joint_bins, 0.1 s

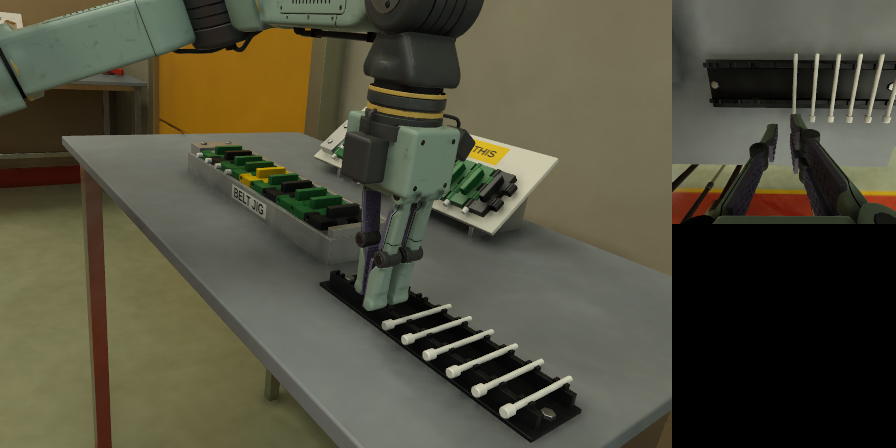R joints 4 111 88 91 68 92 -95, 555 -418 61, 0 1 -100, -1 -100 -1, 16. Torso joints 585. Base. Camera 243 -734 269, 59 73 -34, 80 -60 11

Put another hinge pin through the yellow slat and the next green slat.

129 127 129 127 129 127 127 33 128 128 128 128
